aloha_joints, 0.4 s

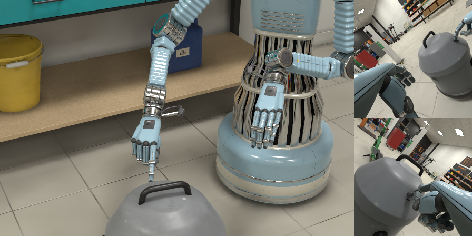R joints 31 42 -23 70 34 -11 12, 672 -294 408, 16 3 -99, 97 17 17, 0, tips 34 119 85, 32 167 127, 6 62 69, -9 58 63, -21 57 57. L joints 22 13 -38 118 -26 -76 46, 510 14 500, 0 0 -100, -100 0 0, 108, tips 16 -23 126, 25 -155 127, 6 -155 127, -11 -156 122, -28 -156 103. Torso joints 131. Camera 2095 245 1449, -83 -26 -49, -31 95 0
[0.376, 0.222, -0.661, 2.056, -0.451, -1.325, 0.803, 1.00, 0.016, -0.023, 0.126, 0.025, -0.155, 0.127, 0.006, -0.155, 0.127, -0.011, -0.156, 0.122, -0.028, -0.156, 0.103, 0.547, 0.741, -0.409, 1.221, 0.596, -0.185, 0.216, 0.00, 0.034, 0.119, 0.085, 0.032, 0.167, 0.127, 0.006, 0.062, 0.069, -0.009, 0.058, 0.063, -0.021, 0.057, 0.057, 0.131]

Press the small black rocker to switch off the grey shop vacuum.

[0.377, 0.221, -0.658, 2.057, -0.450, -1.328, 0.802, 1.00, 0.016, -0.023, 0.126, 0.025, -0.155, 0.127, 0.006, -0.155, 0.127, -0.011, -0.156, 0.122, -0.028, -0.156, 0.103, 0.573, 0.733, -0.434, 1.186, 0.604, -0.193, 0.213, 0.00, 0.034, 0.119, 0.085, 0.032, 0.167, 0.127, 0.006, 0.062, 0.069, -0.009, 0.058, 0.063, -0.020, 0.057, 0.056, 0.130]
